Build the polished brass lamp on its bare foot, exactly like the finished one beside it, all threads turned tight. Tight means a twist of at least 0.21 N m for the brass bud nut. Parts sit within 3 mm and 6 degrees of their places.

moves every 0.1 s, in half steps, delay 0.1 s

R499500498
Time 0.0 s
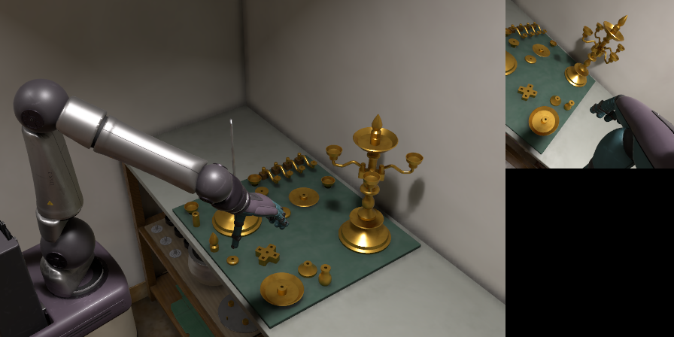C536 R494727498500600500576500565096t515488623i521606624m504606625r487607622l472604602e398632483

Rm500498500
Ri498500500m500481499r500489501l500498501
Ri496500500m500456485r500458494l502476507
Ri495500500m502445462r502437467l506446496
Rm502460457r503450448l507440468
Ri498500500m502483470l505462455
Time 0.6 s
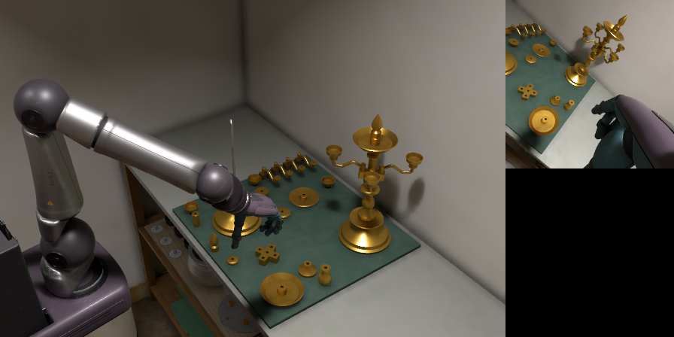C536 R494727497500600500576500565076t515488623i517605624m505552599r489549602l476561605e398633483

Rl501489465
Rm500499494l500500486
Rm500500495r500501495l500501494
B505499495
B518496481
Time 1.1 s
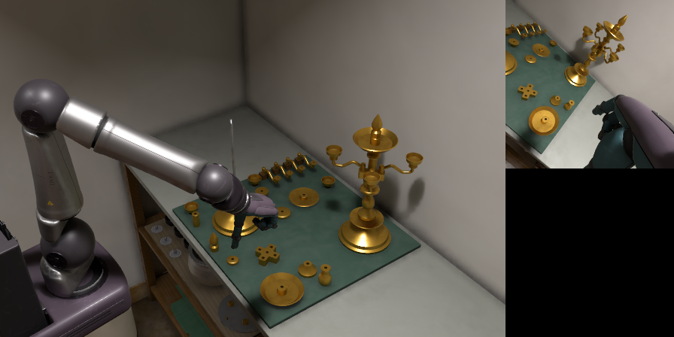C536 R494727497500600500576500565072t515488623i515605624m506543575r490540568l478538561e398633483

B533492466
B542490457
B540490459
B528493471
hold
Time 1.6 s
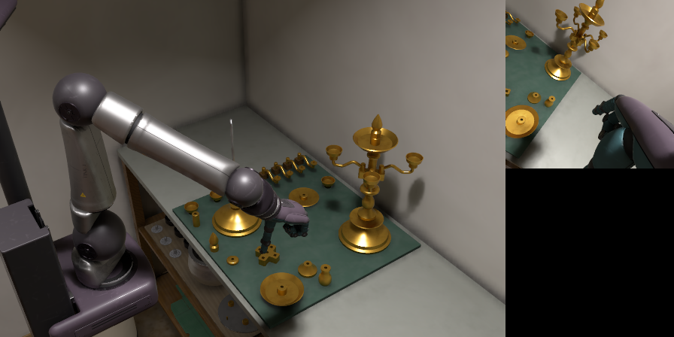C536 R513727491500600500584500555072t515488623i515606624m506543574r490540566l479539560e414633488

hold
R489494498
hold
hold
hold
